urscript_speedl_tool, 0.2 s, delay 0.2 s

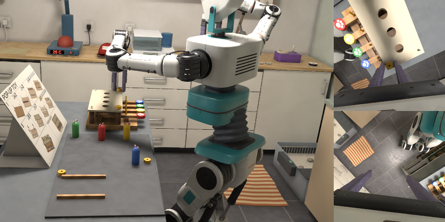R 253 382 2083, 0 100 0, -63 0 -78, 128. L -196 585 1857, 0 100 0, -97 0 23, 35. Base. Camera 693, 2 35 94, 100 -7 0

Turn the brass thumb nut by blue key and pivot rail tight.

speedl(in_tool([0.000, 0.000, 0.000, 0.00, 0.00, 0.00]), a=5) # right
rq_move(0) # right
speedl(in_tool([0.000, 0.000, 0.000, 0.00, 0.00, 0.00]), a=5) # left
rq_move(246) # left
set_base([0.000, 0.000, 0.00])
